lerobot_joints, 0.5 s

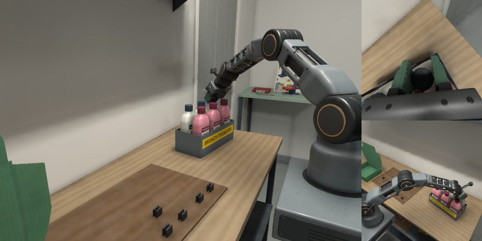R joints 43 51 64 21 27 -28, 595 -457 199, 56 -31 -77, -50 -87 -2, 34. Torso joints 583. Base. Camera 132 711 456, 46 -84 -28, -88 -48 0
{"j1.pos": 43.0, "j2.pos": 51.3, "j3.pos": 64.1, "j4.pos": 20.8, "j5.pos": 27.2, "j6.pos": -28.2, "grip.pos": 36, "t1.pos": 582.8, "forward.pos": 0.0, "left.pos": 0.0, "turn_left.pos": 0.0}

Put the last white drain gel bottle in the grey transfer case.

{"j1.pos": 43.0, "j2.pos": 51.4, "j3.pos": 64.0, "j4.pos": 20.6, "j5.pos": 27.3, "j6.pos": -28.0, "grip.pos": 55, "t1.pos": 582.8, "forward.pos": 0.0, "left.pos": 0.0, "turn_left.pos": 0.0}
